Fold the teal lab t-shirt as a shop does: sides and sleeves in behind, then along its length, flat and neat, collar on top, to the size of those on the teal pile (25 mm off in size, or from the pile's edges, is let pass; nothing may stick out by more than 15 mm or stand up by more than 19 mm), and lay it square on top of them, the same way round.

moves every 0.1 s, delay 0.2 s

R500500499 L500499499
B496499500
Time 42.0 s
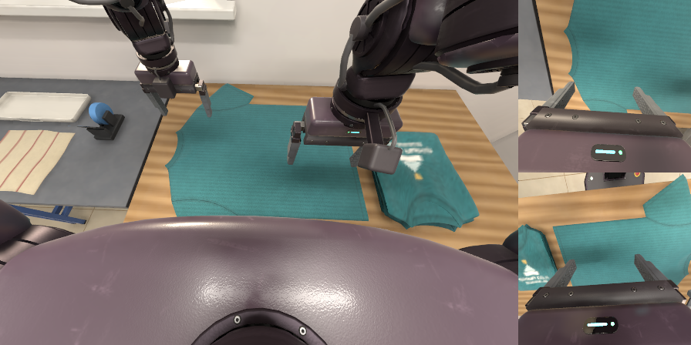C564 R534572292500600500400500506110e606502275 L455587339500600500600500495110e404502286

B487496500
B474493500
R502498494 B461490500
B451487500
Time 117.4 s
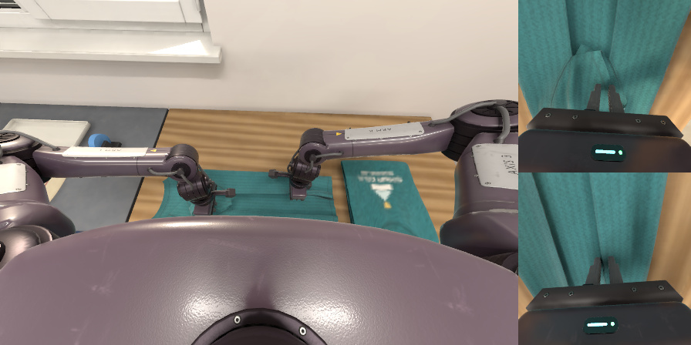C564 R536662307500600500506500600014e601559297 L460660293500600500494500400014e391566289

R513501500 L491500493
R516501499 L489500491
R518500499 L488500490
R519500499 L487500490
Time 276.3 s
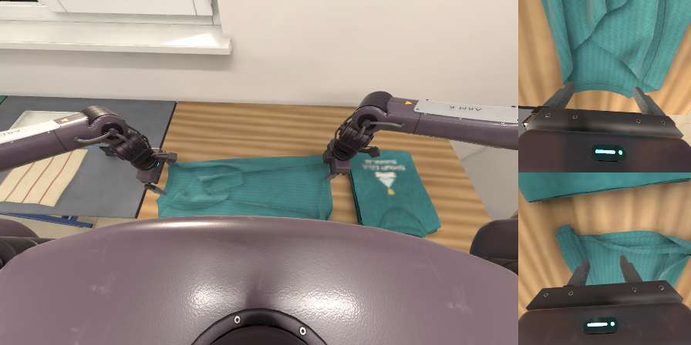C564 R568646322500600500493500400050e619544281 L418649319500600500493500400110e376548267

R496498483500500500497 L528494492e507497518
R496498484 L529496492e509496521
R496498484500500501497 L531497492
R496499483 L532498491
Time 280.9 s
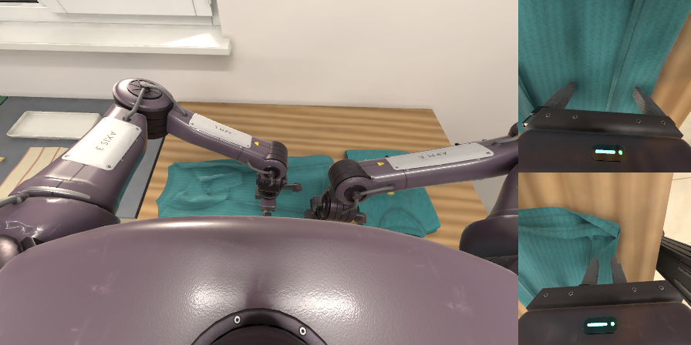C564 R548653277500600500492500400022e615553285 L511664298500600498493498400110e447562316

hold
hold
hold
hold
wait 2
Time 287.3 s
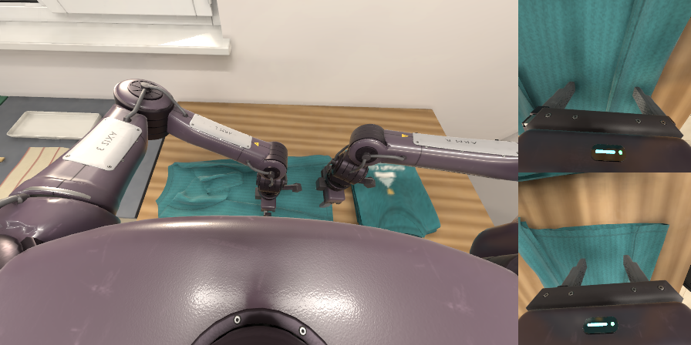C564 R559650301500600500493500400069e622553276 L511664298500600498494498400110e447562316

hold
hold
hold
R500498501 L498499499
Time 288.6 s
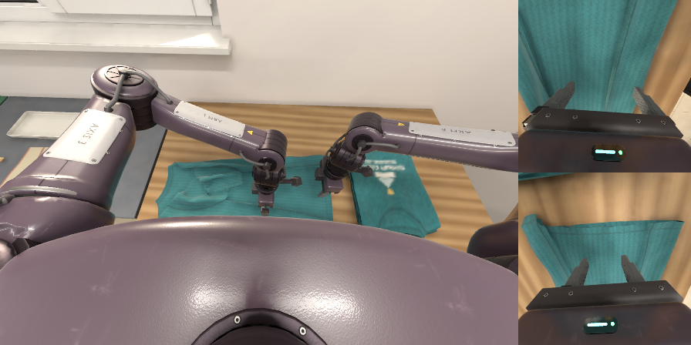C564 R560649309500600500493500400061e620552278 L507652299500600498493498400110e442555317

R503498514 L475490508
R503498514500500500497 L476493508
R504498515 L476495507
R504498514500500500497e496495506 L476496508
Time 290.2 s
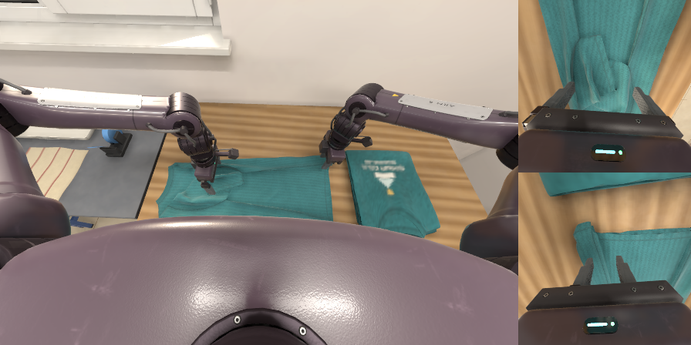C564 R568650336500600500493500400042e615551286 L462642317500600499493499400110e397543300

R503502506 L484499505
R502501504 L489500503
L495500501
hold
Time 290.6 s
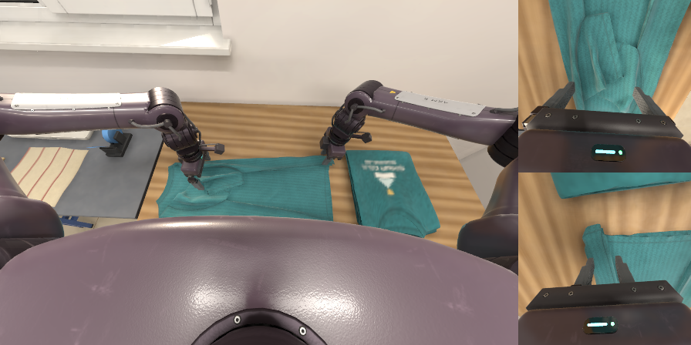C564 R570652340500600500493500400039e613552288 L453642320500600499492499400110e391543294

L500499499
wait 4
L501499499
hold
hold
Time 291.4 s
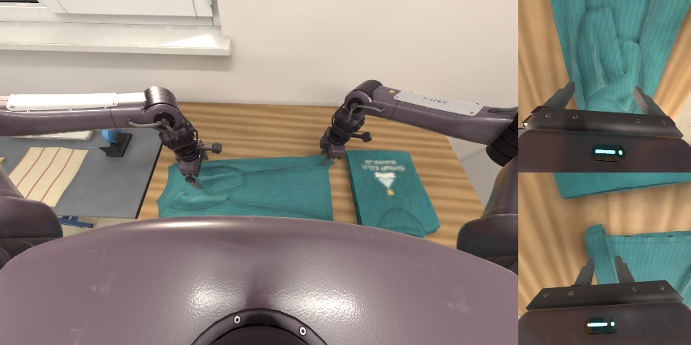C564 R570652341500600500493500400039e613552288 L452642321500600499493499400110e391543293

hold
R502501501501500500495
R504502505501501500487
R505505507 L500500499
R504507509500500500478
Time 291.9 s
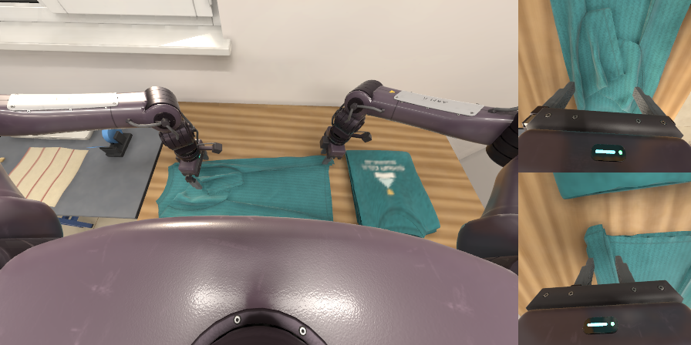C564 R570652341500600500493500400039e613552288 L452642321500600499493499400110e391543293

R504508508
R504508507500500499490
R503509505
R502510503
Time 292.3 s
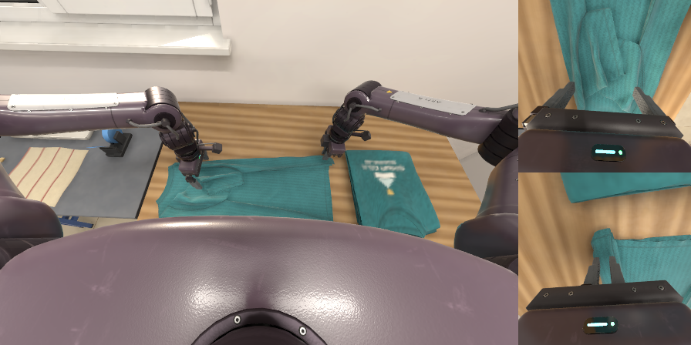C564 R572655345500600500492500400017e611554290 L452642321500600499493499400110e391543293

R502512501
R502512500
R501510500
R500507499
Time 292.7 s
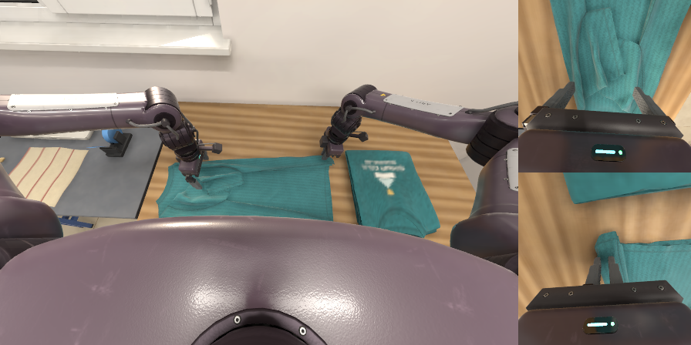C564 R574660347500600500492500400014e609556291 L452642321500600499493499400110e391543293

R500503497
R500500496
R499500494
R498500491
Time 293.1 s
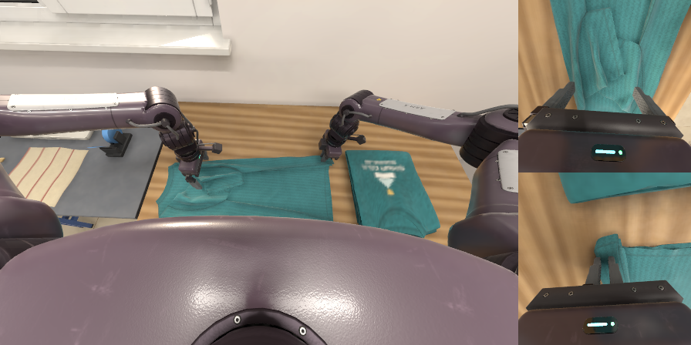C564 R574664347501600500492500400014e608558292 L452642321500600499493499400110e391543293

R498499490
R498499489
R498500489
R498500489
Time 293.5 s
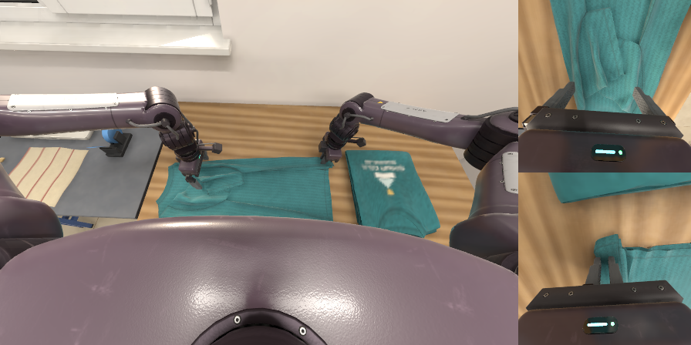C564 R573664344501600500492500400014e610558290 L452642321500600499493499400110e391543293

R498500489
R498500489e503497498
R498499489
R498499490
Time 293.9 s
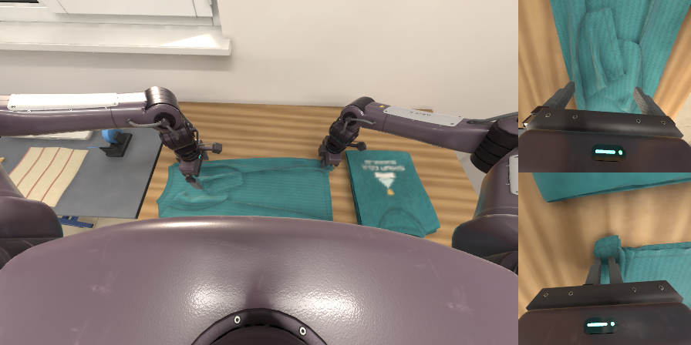C564 R572664340501600500492500400014e612558288 L452642321500600499493499400110e391543293

R498500489
R498500489
R498499489
R498499489
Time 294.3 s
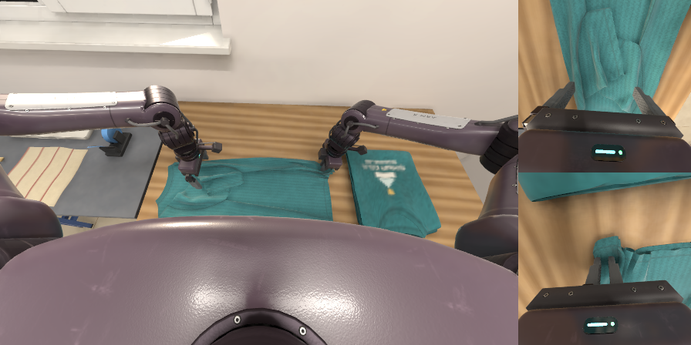C564 R571663335501600500492500400014e614556287 L452641321500600499493499400110e391543293

R498500490
R498500491
R498500493
R499499495
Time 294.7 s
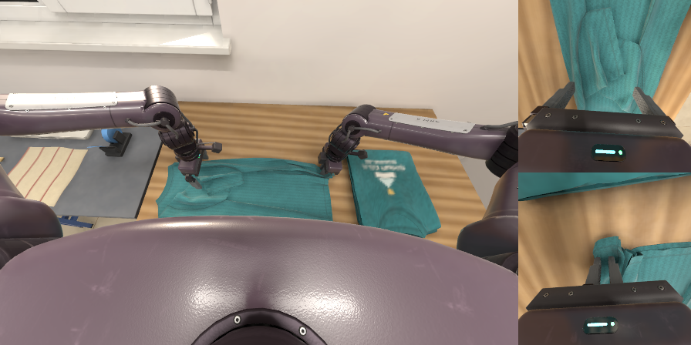C564 R570663331501600500492500400014e615557285 L452641321500600499493499400110e391543293

R500495497
R500490499
R500485499
R500482498
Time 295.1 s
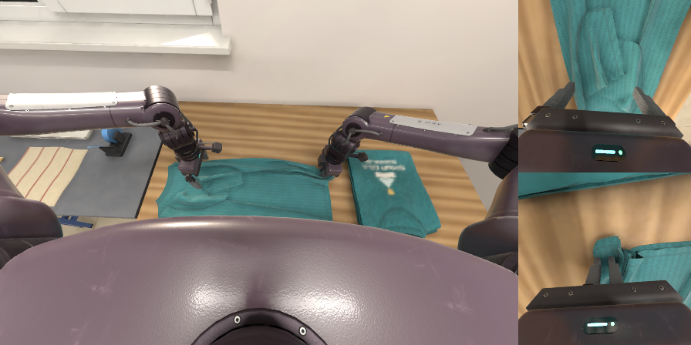C564 R570662329501600500492500400014e616556284 L452641321500600499493499400110e391543293

R499482497
R500483495
R499485491
R499486488
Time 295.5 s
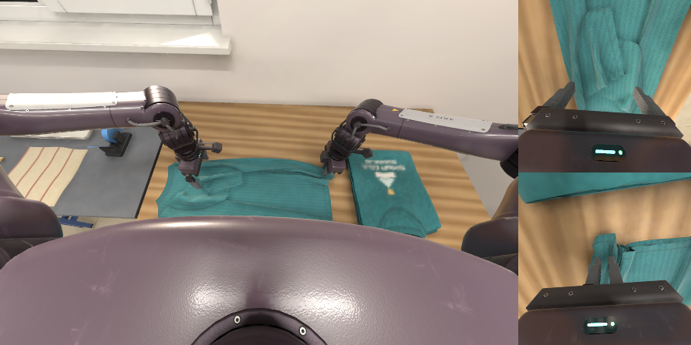C564 R570655329501600500492500400014e618554282 L452641321500600499493499400110e391543293

R499486485
R498487481
R497489479e507495491
R498491478e506493492
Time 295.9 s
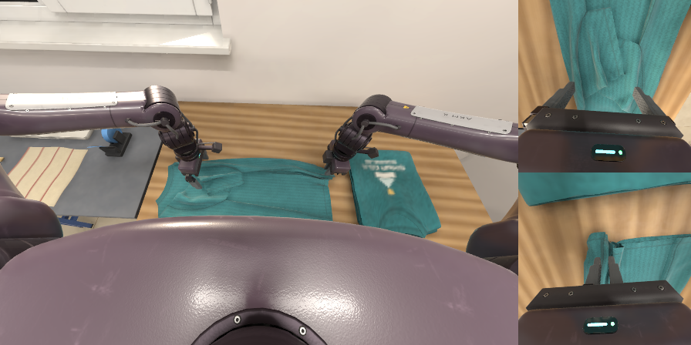C564 R569649324501600500492500400014e620551279 L452641321500600499493499400110e391543293

R498494481e505497493
R498496486e505500494
R499498492e503500497
R500499497500500500500e501498500
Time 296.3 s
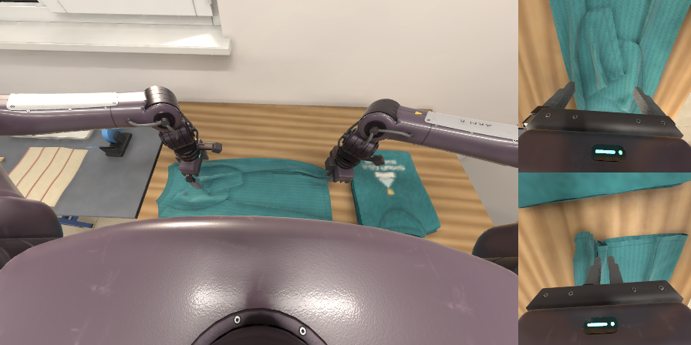C564 R568646315501600501492501400014e623550275 L452641321500600499493499400110e391543293

Re499499502
hold
R500500499500500500504 L500499499501500500497
R502500501 L500501499501499500500
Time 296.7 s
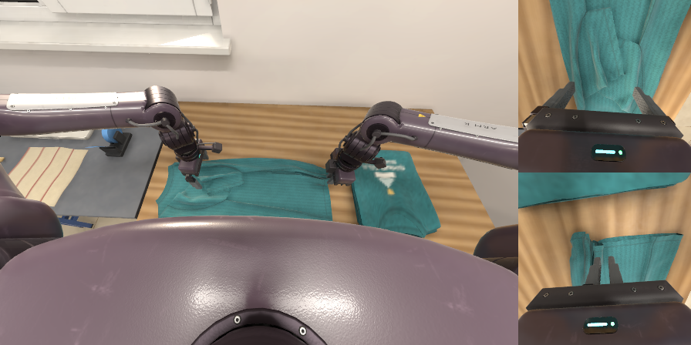C564 R568645313500600501492501400014e624549274 L452641321500600499493499400110e391543293

R504500504500500500513 L500503500500498500500
R506500509 L501505501500496500500
R508502512500500500511 L501507502500494500482e503500504
R509503513 L501508502500493500500
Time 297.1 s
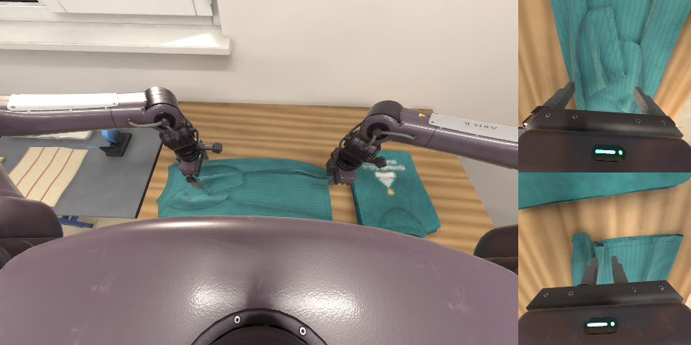C564 R569645314500600500492500400027e624549274 L452642321500600499494499400106e391543293

R509504513500500500510 L501509502501493500486
R508505512 L502509501501492500500
R508507511500500500511 L501510501500492500490
R507507509 L501510502501492500500
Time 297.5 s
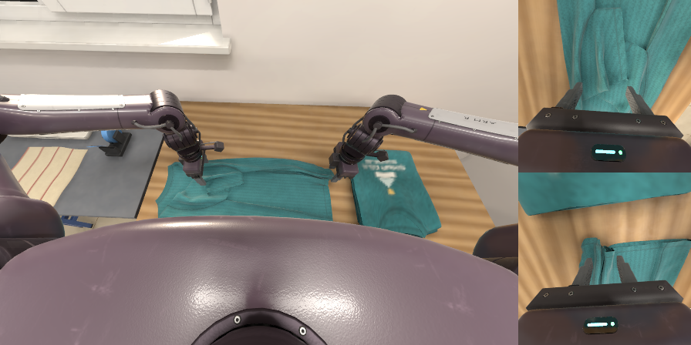C564 R573646320500600500492500400048e623549274 L453645323500600500504500400078e392544295

R505508507500500500505 L501510501501493500497
R503508506 L500509500500495500500
R502509504 L500509499500496500500
R502510503 L500510500
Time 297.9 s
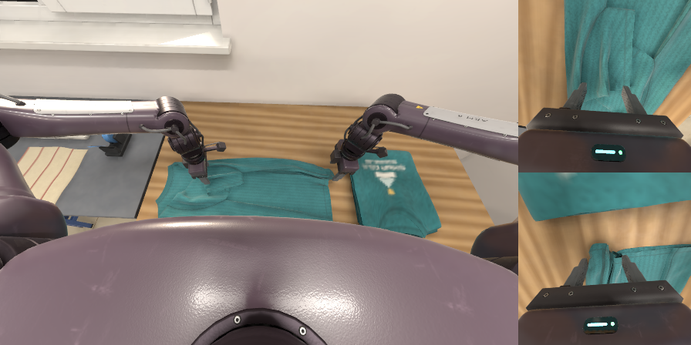C564 R576649324500600500492500400064e622551276 L453649323500600500515500401065e393547296

R502512503 L500510500500498499500
R501514502 L500510500500498499500
R501515502 L500509500500498500500
R500515501 L501509499
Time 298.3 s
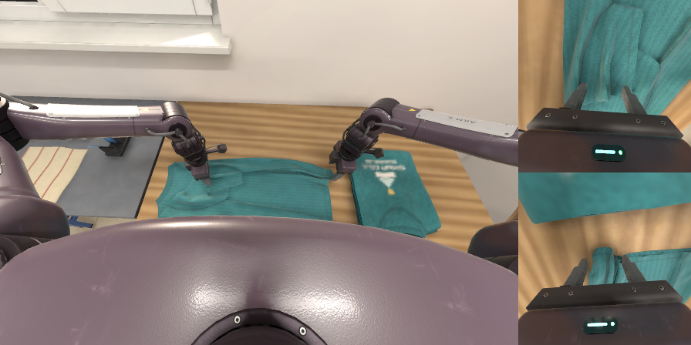C564 R577655327500600500492500400064e621553278 L453655324500600500521500402065e394549297

R500514500e495503506 L500508499501499500500
R500510500 L500505499501499500500
R500507499 L500503499
L500502499
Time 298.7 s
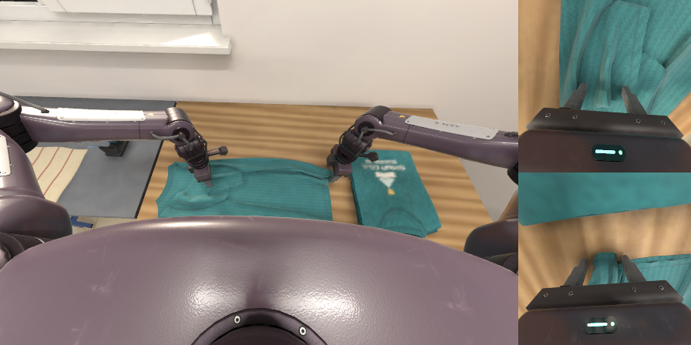C564 R577662328500600500492500400064e619555280 L453659324500600500523500403065e395551297

hold
R500499500
hold
hold
hold
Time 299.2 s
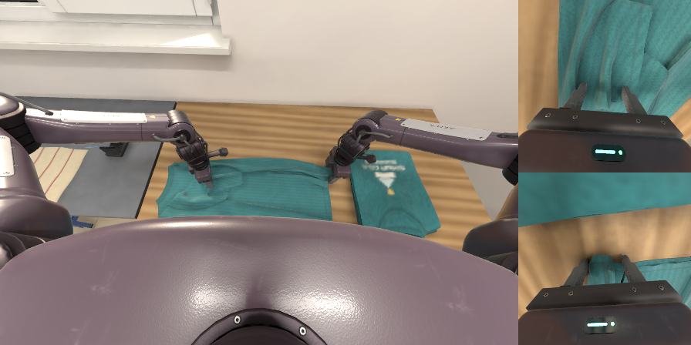C564 R577664328500600500492500400064e619556280 L454660324500600501523501403065e396552298

R500499500500500500490 L500500500500500500489
R500499501500500500490 L500500500500500500479
R501500502500500500490
L500500499500500500471
R501499501500500500490
R500499501500500500490
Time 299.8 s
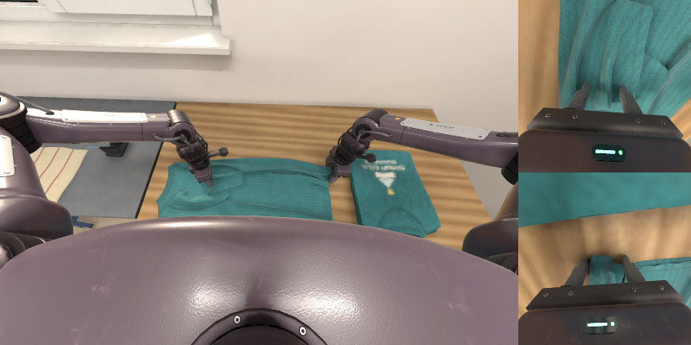C564 R578664329500600499492499400056e619556281 L454661324500600501523500403049e396552298

R500499501501500500490
R500499499501500500490
hold
R500499499500500500490 L499499499500500500490
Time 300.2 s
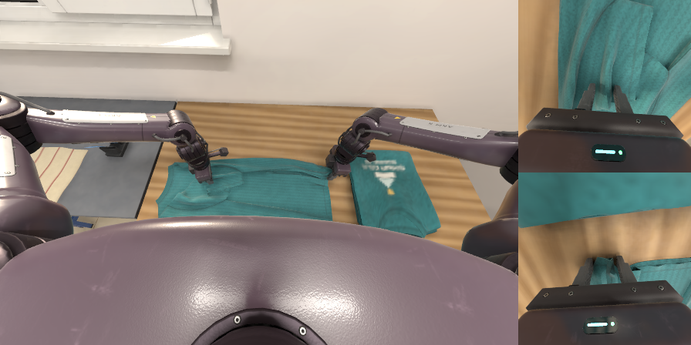C564 R578664329500600500492500400044e619556281 L454661324500600500523500403034e396552298

hold
L500500500
hold
hold
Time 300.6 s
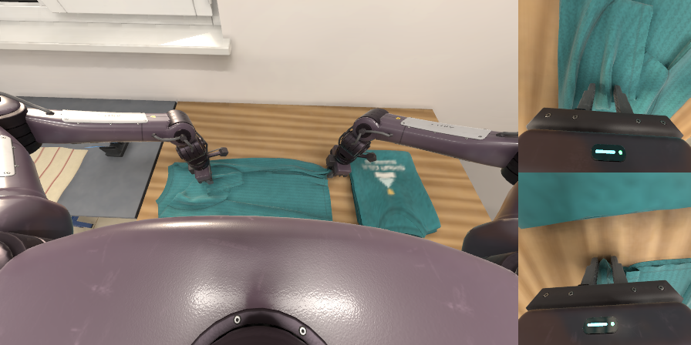C564 R578664329500600500492500400024e619556280 L453661324500600500523500403034e396552298

hold
R500499499500500500490 L500499499500500500490
hold
hold
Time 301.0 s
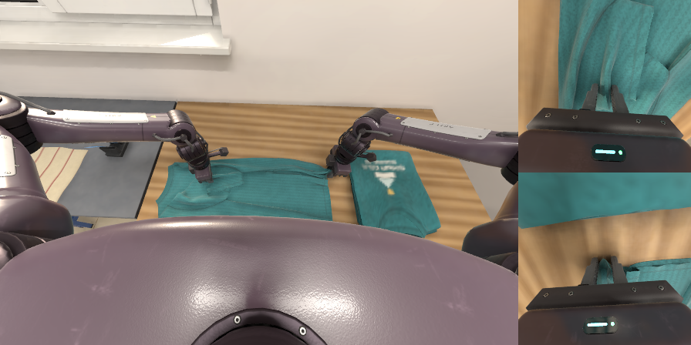C564 R578664329500600500492500400024e619556280 L454661324500600500523500403017e396552298

hold
hold
hold
R499500499500500500494 L499500499500500500494
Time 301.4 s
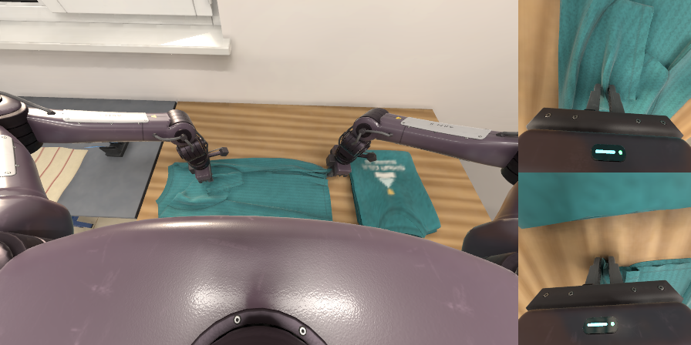C564 R578664329500600500492500400014e619556280 L454661324500600500523500403014e396552298

hold
hold
R500499499 L500499499
hold
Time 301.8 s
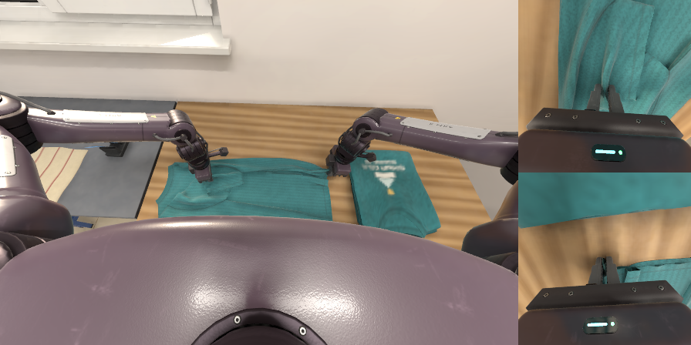C564 R578664329500600500492500400007e619556281 L454661324500600500523500403007e396552298

hold
L500499499500500500495
hold
hold
hold
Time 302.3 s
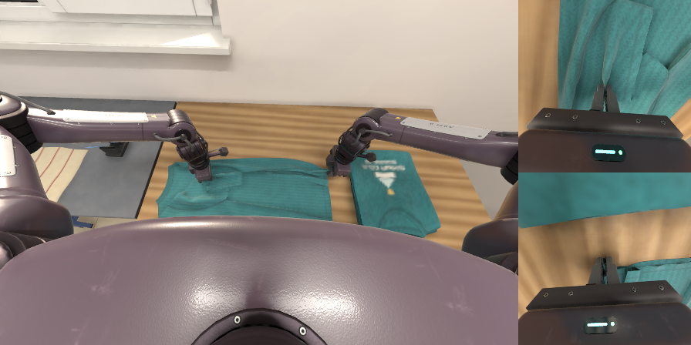C564 R578664329500600500492500400007e619556281 L454661324500600500523500403004e396552298

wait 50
R500498499 L499498499
R500497500 L499495499
R499495500 L499491500
R499494500 L498489501500501500500
R500492501 L497487502500502500500
R500491502 L497484503
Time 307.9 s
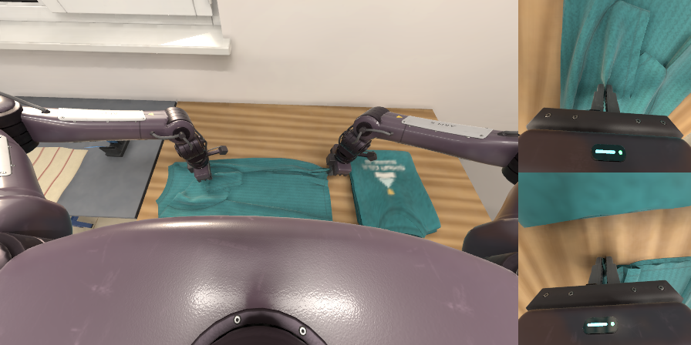C564 R578663330500600500492500400007e619556280 L453658325500600500523500403004e395551298

R499491503 L497483504500501500500
R499491503 L497483505500502500500e499490500
R499492504 L496483507500503500500e500490501
R499492506 L495483508500503500500e501492500
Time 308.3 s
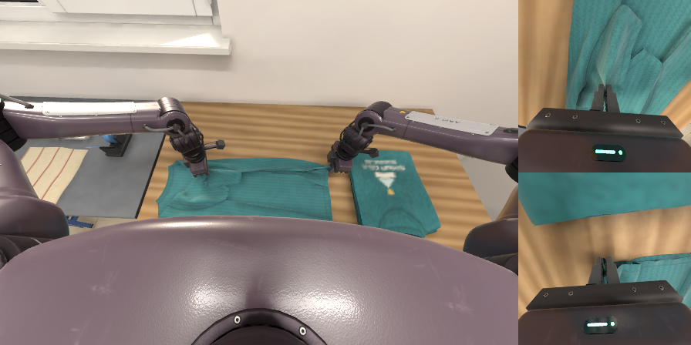C564 R578659331500600500492500400007e619554281 L452651327500600500521500402004e394548296

R499493507 L495484510500503500500e500492500
R499493507 L494484513500503500500
R500493508 L494484515500503500500
R500493509 L494485516500504500500
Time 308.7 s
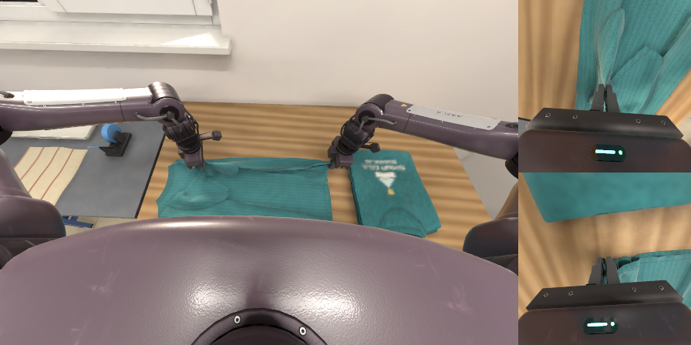C564 R577656334500600500492500400007e618553282 L450644331500600500516500401004e393544295

R500494510 L493486518500504500500
R500494510 L493487518500504500500
R500495510 L494490519500504500500
R499496510 L494492519501504501500
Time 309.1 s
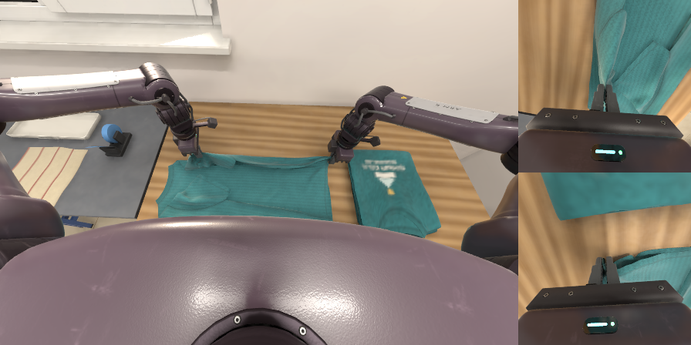C564 R578654339500600500492500400007e617552284 L447638339501600500511500401004e393541296

R499497511501499500500 L495495519502504501500
R500497511 L495498519502504500500
R500498510501500500500 L495501519503503500500
R500499510502500500500 L495503519504503500500
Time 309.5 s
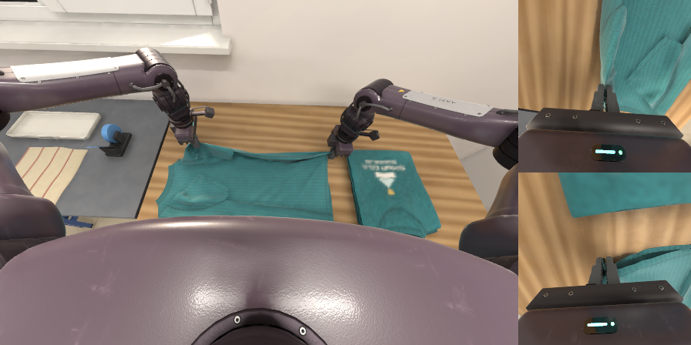C564 R577652343500600500493500400007e614552286 L445635347500600501505501400004e396539298

R500500511503500500500 L495505520504503500500e508500507
R499501511503500499500 L495507521504503500500e509501508
R500502511503500499500 L496508521504504500500e509504508
R500502511503500500500 L496509520504504500500e508505507
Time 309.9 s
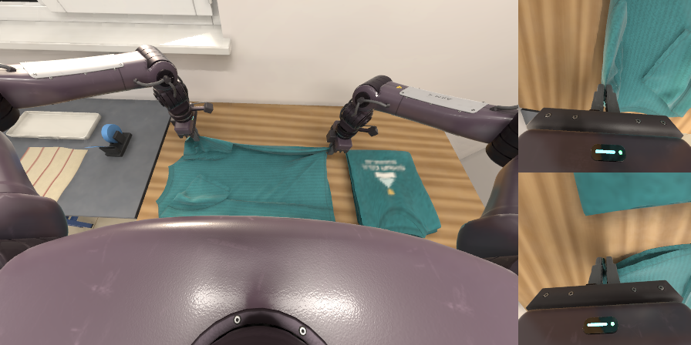C564 R577652349500600503493503400007e613552288 L443637357500600506500506400004e398540300

R500502511503500500500 L497509519504503500500e510504508
R500502510503500500500 L497510518504503500500e510506508
R500503509503500500500 L498510517504503500500
R500503509503500500500 L499510516505502500500
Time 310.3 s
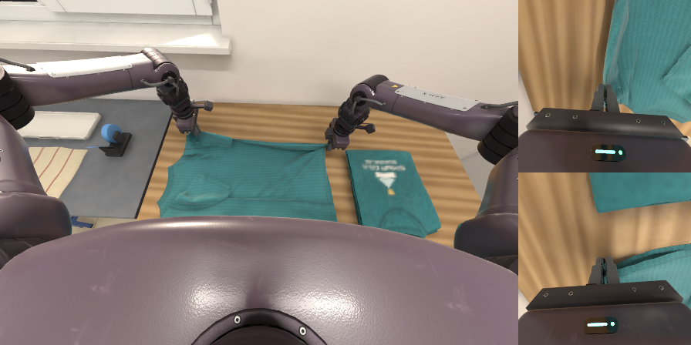C564 R577653354501600507493507400007e611553290 L442641366501599511495511401004e401541302

R500504509504500500500 L499512515505501500500
R500504509504500499500 L499512515505500500500
R500505507504500499500 L499513514504500500500
R499506507504500500500 L500514512504500500500
